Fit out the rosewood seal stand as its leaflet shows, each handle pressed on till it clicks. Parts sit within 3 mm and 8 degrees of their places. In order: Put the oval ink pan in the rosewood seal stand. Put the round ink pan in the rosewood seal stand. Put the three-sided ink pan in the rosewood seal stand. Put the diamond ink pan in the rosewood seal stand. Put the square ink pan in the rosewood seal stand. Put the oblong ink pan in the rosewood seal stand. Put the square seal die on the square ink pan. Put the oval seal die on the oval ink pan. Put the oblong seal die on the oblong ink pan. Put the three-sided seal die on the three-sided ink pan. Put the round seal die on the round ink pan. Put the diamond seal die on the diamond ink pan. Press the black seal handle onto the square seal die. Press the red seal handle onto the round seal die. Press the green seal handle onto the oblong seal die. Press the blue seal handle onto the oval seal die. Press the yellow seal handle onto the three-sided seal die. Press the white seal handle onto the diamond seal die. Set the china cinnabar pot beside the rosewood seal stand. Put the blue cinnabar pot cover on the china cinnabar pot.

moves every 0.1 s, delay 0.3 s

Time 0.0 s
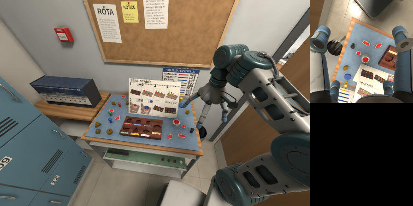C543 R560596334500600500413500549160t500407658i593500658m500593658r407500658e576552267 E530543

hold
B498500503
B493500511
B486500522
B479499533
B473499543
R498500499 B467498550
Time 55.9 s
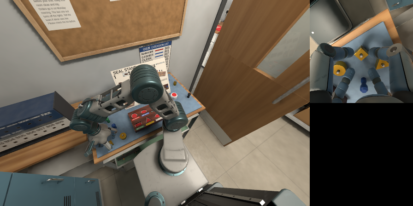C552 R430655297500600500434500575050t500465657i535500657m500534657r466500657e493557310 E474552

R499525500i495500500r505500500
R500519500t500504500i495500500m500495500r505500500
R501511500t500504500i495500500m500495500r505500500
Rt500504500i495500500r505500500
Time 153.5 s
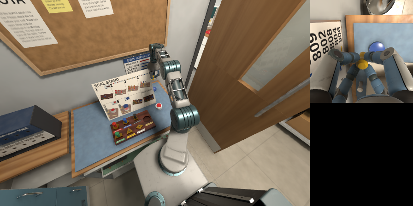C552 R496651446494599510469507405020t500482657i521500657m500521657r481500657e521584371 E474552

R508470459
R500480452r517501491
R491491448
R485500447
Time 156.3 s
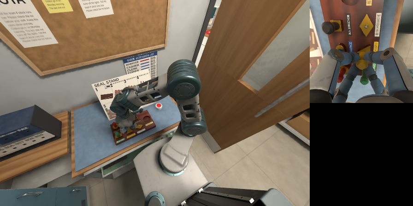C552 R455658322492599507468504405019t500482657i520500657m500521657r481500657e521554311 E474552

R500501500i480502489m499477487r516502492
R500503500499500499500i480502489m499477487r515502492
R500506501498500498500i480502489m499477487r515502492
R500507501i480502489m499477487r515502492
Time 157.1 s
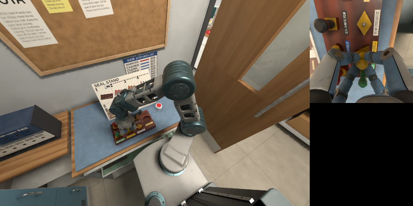C552 R455662321493600505469503405019t500482657i520500657m500521657r481500657e518555312 E474552

R500509500i480502489m499477487r515502493
R500511500i480502490m499477488r515502493
R501513500t500514493m500479489r519500490
R501513500
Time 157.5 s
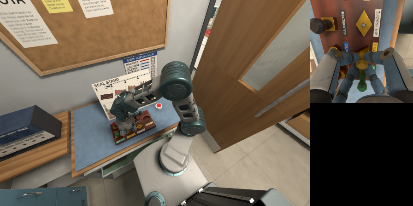C552 R455664321493600505469503405019t500482657i520500657m500521657r481500656e516555312 E474552

R500512500
R500506500
R501501501
R501500500
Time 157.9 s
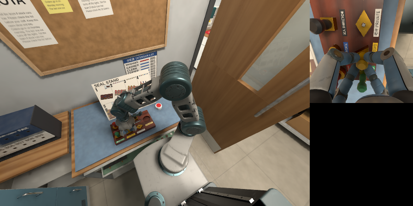C552 R454665321493600505469503405019t500482656i520500656m500521657r481500656e515556312 E474552

R500501500
R500501500
hold
Rt500511495i485500492m500483492r514500493
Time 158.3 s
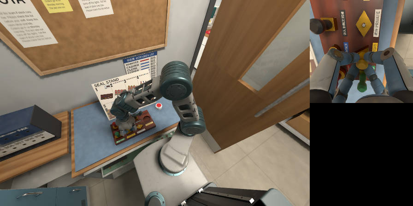C552 R455664321493600505469503405019t500482657i520500657m500521657r481500656e516555312 E474552

Rt500504499i495500498m500494498r505500498
R500502500t500499500i501500500m500501500r499500500
Rt500497500i503500500m500503500r497500500
R500499500t500495500i505500500m500505500r495500500
R501490500501500498500t500491500i508500500m500508500r492500500
R501480501502500497500i506500500m500506500
R504474504t500495500i503500500m500502500
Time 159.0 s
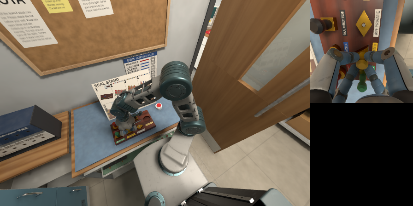C552 R455664321493600505469503405022t500481657i522500657m500522657r480500657e516555312 E474552

R507474507
R506483506
R502494502
hold
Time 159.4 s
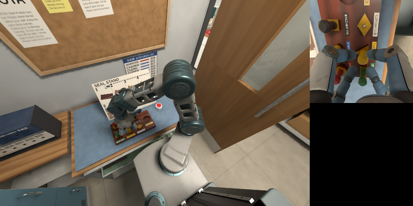C552 R456657322496600507469505405038t500472657i529500657m500529657r472500657e519553312 E474552

hold
hold
R500500502
R500500506
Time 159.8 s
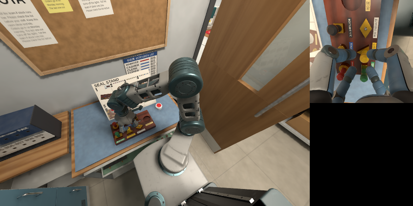C552 R457653323496600507469505405037t500472657i529500657m500528657r472500657e523552312 E474552

R501500512
R502500518
R503500524
R504500529e498498511
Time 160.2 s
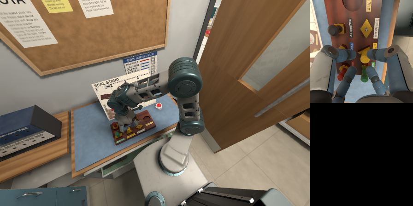C552 R457653324496600507469505405037t500472657i529500657m500528657r472500657e522552312 E474552

R506500534500500499500e497497513
R507500538e498498512
R511499541500500500500e500499512
R514499544e502500513
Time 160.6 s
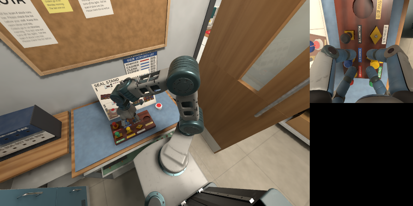C552 R458653334496600507469505405037t500472657i529500657m500528657r472500657e522552316 E474552

R517500546500500500500e500499513
R521500546e501499513
R524500545e502499511
R529499543e503498510
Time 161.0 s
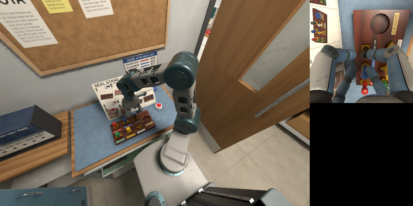C552 R463653352497600506469504405037t500472657i529500657m500528657r472500657e522552321 E474552

R531499541e503498509
R532499538e503499509
R534500534e503499507
R536500530e503499505
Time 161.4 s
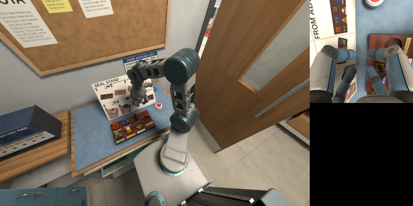C552 R473652371497600505470504405037t500472657i529500657m500528657r472500657e522551326 E474552

R536500526501500500500e503498504
R536500522e503498503
R534499518501500500500e503499501
R531499514e502499500
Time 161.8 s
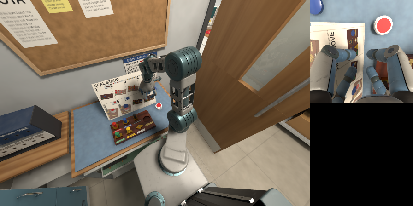C552 R488652386496600505470504405037t500472657i529500657m500528657r472500657e524551330 E474552

R529499511502501500500e502499500
R526500508e501499499
R522500506
R518500504e500500500
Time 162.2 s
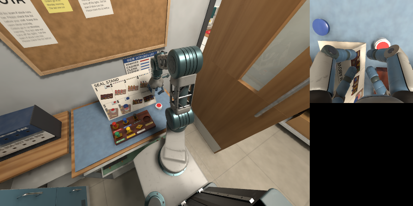C552 R502652394496600506470505405037t500472657i529500657m500528657r472500657e525550331 E474552

R514500503e499500500
R508500502e499500499
R505500501e499500499
Re499499499
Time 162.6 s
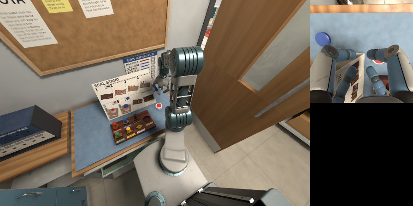C552 R512652397495600508469506405037t500472657i529500657m500528657r472500657e526550331 E474552

hold
hold
hold
R501501513t500501500i499500500m500498500r501500500
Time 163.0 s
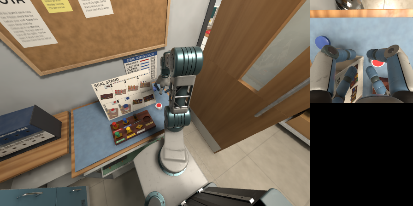C552 R515652398496600508469506405037t500472657i529500657m500528657r472500657e526550331 E474552

R503503528500499499500t500505498i492500497m500492497r507500497
R503506542t500502499i497500499m500497499r503500499
R501507548t500507498i490500497m500490496r510500497
R497508550500500500500t500499501i500500501m500500501r499500501
R492510550t500504499i493500498m500492497r507500498
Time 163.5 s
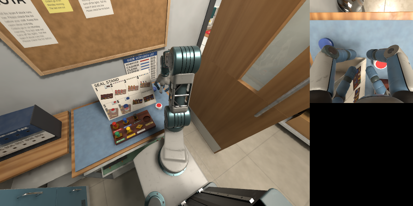C552 R515652404496600508470506405034t500473657i527500657m500526657r473500656e525552337 E474552

R486512549500500499500t500499501i501500501m500501501r498500501
R480513547t500498501i505500502m500505502r496500502
R473515542500501499500
R467516536i505500502m500506502
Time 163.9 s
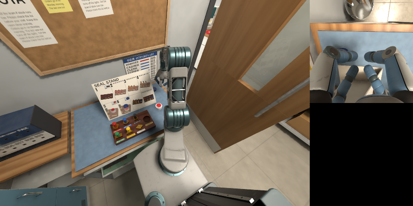C552 R514656424496600506470505405025t500476656i522500655m500521655r478500655e523561355 E474552

R459515526500500500500r498500501
R454513515
R451510501
R450507490
